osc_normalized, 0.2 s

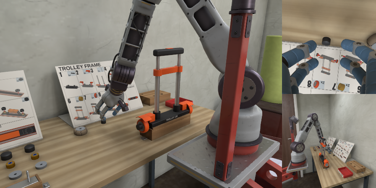R 793 181 73, 58 -5 -81, -7 99 -11, 40, tips 18 -28 146, 18 28 146, -18 28 146, -18 -28 147. Base. Camera 14 660 426, 72 -63 -28, -66 -75 0

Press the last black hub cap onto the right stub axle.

[0.116, -0.044, -0.015, 0.117, -0.056, -0.109, 0.36, 0.000, 0.000, 0.000, 0.000, 0.000, 0.000, 0.000, 0.000, 0.000, 0.000, 0.000, 0.000, 0.000, 0.000, 0.000]
